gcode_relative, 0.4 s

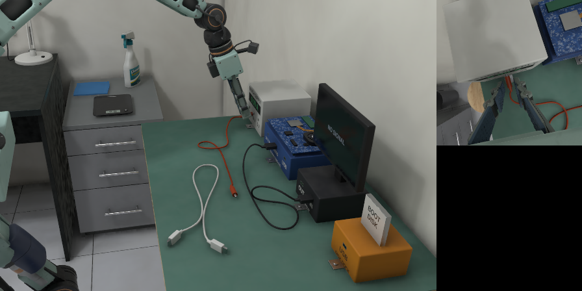R 701 199 58, 34 -4 -94, -10 -99 1, 25. Base. Camera 272 -929 587, 26 84 -47, 96 -30 1

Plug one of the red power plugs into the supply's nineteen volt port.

G91 G1 X0.8 Y0.7 Z-2.7 A0.0 B0.1 C0.3 S24.5
